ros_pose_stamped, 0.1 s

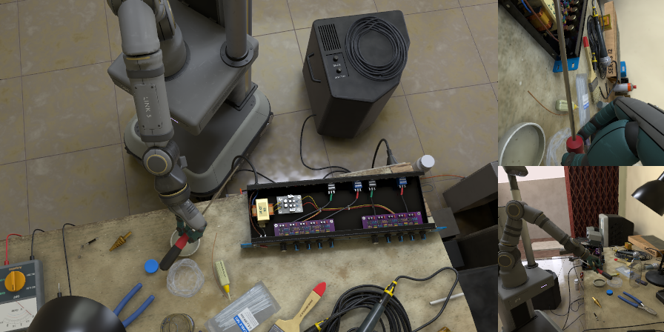R 409 343 768, 53 -2 -85, 4 100 0, 5, tips 13 27 104, 13 50 105, 6 38 53. Camera 464 552 1806, -25 -17 -95, -56 83 0
pose: {position: {x: 0.4090, y: 0.3434, z: 0.7676}, orientation: {x: 0.017, y: 0.962, z: -0.003, w: 0.274}}
gripper: {position: 0.0049}
thumb: {thumb_x: 0.0130, thumb_y: 0.0267, thumb_z: 0.1039}
index: {index_x: 0.0131, index_y: 0.0504, index_z: 0.1050}
middle: {middle_x: 0.0057, middle_y: 0.0378, middle_z: 0.0525}

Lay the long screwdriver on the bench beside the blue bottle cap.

pose: {position: {x: 0.4416, y: 0.2981, z: 0.7601}, orientation: {x: 0.063, y: 0.960, z: -0.017, w: 0.274}}
gripper: {position: 0.0000}
thumb: {thumb_x: 0.0141, thumb_y: 0.0414, thumb_z: 0.0990}
index: {index_x: 0.0152, index_y: 0.0361, index_z: 0.0998}
middle: {middle_x: 0.0057, middle_y: 0.0378, middle_z: 0.0524}
